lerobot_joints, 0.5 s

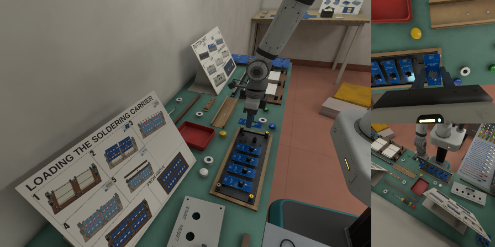R joints 9 30 130 -1 19 -1, 449 -60 875, 0 -1 -100, -12 -99 1, 38. Torso joints 539. Base. Camera 451 613 1370, 30 -73 -61, -94 -33 -6
{"j1.pos": 8.6, "j2.pos": 30.4, "j3.pos": 130.3, "j4.pos": -1.0, "j5.pos": 19.3, "j6.pos": -1.0, "grip.pos": 34, "t1.pos": 538.6, "forward.pos": 0.0, "left.pos": 0.0, "turn_left.pos": 0.0}

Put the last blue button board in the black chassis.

{"j1.pos": 3.6, "j2.pos": 33.4, "j3.pos": 133.4, "j4.pos": -0.1, "j5.pos": 13.3, "j6.pos": 3.1, "grip.pos": 29, "t1.pos": 538.6, "forward.pos": 0.0, "left.pos": 0.0, "turn_left.pos": 0.0}
